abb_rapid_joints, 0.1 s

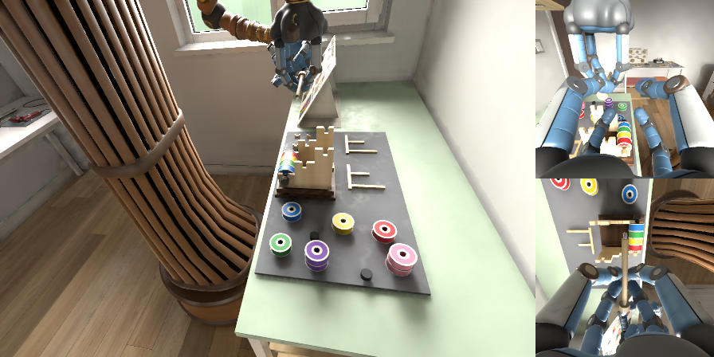R joints 22 102 -119 130 80 -61 -24, 439 -24 336, 0 -1 -100, -67 74 -1, 16, tips 0 -18 179, 17 1 179, 0 18 179, -17 -1 178. L joints -79 -45 53 112 129 -64 36, 400 78 335, -7 -100 0, -71 5 71, 55, tips 0 38 179, 37 0 179, 0 -37 179, -38 0 179. Torso joints 543. Base. Camera 469 -690 602, -17 73 -66, 99 13 -11
T_ROB_R: MoveAbsJ [22.0,101.7,-119.3,130.2,79.6,-60.7,-24.1], vmax, fine, tool0;
T_ROB_R: g_MoveTo 16.0;
T_ROB_R: Set_thumb [0.0,-17.8,178.5];
T_ROB_R: Set_index [17.3,0.9,178.7];
T_ROB_R: Set_middle [0.4,17.7,178.5];
T_ROB_R: Set_ring [-17.2,-0.9,178.2];
T_ROB_L: MoveAbsJ [-78.7,-45.1,53.0,111.6,128.7,-64.0,36.1], vmax, fine, tool0;
T_ROB_L: g_MoveTo 55.5;
T_ROB_L: Set_thumb [0.0,37.7,179.3];
T_ROB_L: Set_index [37.5,0.2,178.9];
T_ROB_L: Set_middle [-0.3,-37.4,179.1];
T_ROB_L: Set_ring [-37.6,0.1,179.0];
Set_torso [542.6];
Set_base [0.0,0.0,0.0];

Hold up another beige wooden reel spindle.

T_ROB_R: MoveAbsJ [23.2,102.6,-119.1,131.2,80.2,-60.9,-25.0], vmax, fine, tool0;
T_ROB_R: g_MoveTo 12.0;
T_ROB_R: Set_thumb [0.0,-17.0,178.3];
T_ROB_R: Set_index [14.3,-2.0,177.4];
T_ROB_R: Set_middle [-2.1,15.5,177.4];
T_ROB_R: Set_ring [-15.1,1.8,177.1];
T_ROB_L: MoveAbsJ [-83.4,-42.9,57.7,109.0,128.4,-63.4,38.0], vmax, fine, tool0;
T_ROB_L: g_MoveTo 55.6;
T_ROB_L: Set_thumb [0.0,37.9,179.3];
T_ROB_L: Set_index [37.5,0.0,179.2];
T_ROB_L: Set_middle [-0.3,-37.7,179.2];
T_ROB_L: Set_ring [-37.3,0.1,179.3];
Set_torso [541.5];
Set_base [-0.1,-0.2,0.0];
